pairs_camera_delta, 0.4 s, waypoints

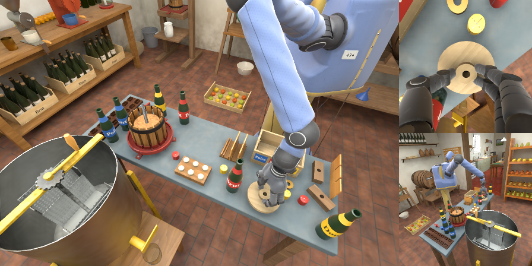R 272 249 805, -1 66 75, 28 72 -64, 37, tips 0 -31 176, 15 28 177, -15 28 177. Base. Camera 824, 1 -66 -75

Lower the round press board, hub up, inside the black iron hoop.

position x=-1 y=-96 z=-105 rotation rx=+0.1 ry=-0.1 rz=+0.1 grip=-15 thumb thumb_x=+0 thumb_y=+14 thumb_z=-4 index index_x=+0 index_y=-10 index_z=-3 middle middle_x=+0 middle_y=-9 middle_z=-3 | base forward=+0 left=+0 turn_left=+0.0
